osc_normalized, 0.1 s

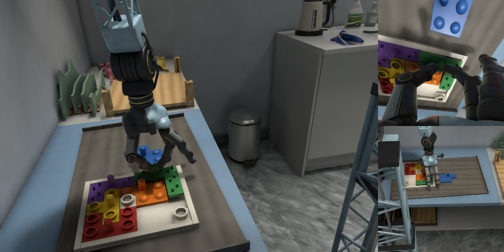R 503 -255 69, -5 1 -100, -97 -22 4, 10, tips 0 -18 174, 30 96 176, 0 15 177, -30 97 176. Camera 507 384 506, -14 -87 -46, -98 20 -6

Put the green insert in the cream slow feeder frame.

[-0.002, 0.000, -0.021, 0.000, 0.000, 0.000, 1.00, 0.000, 0.000, 0.000, 0.000, 0.000, 0.000, 0.000, 0.000, 0.000, 0.000, 0.000, 0.000]
